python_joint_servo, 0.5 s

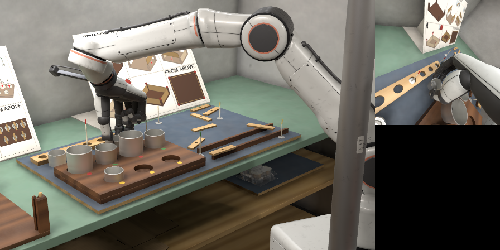R joints -54 37 68 -68 99 74, 555 450 844, 0 0 -100, 73 -68 0, 39, tips 22 36 177, 34 96 178, 9 96 179, -14 57 94, -30 55 85. Torso joints 322. Base. Camera -908 773 1413, 89 -32 -34, -34 -94 -1
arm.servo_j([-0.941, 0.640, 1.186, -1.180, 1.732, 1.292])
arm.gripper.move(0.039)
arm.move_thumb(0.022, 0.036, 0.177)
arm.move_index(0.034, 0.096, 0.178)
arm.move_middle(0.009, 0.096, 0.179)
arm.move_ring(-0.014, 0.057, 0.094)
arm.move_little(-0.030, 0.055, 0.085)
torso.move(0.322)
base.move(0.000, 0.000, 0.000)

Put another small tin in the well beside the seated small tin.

arm.servo_j([-0.941, 0.637, 1.176, -1.185, 1.747, 1.277])
arm.gripper.move(0.022)
arm.move_thumb(0.022, 0.044, 0.175)
arm.move_index(0.034, 0.094, 0.177)
arm.move_middle(0.009, 0.090, 0.177)
arm.move_ring(-0.014, 0.057, 0.091)
arm.move_little(-0.029, 0.056, 0.082)
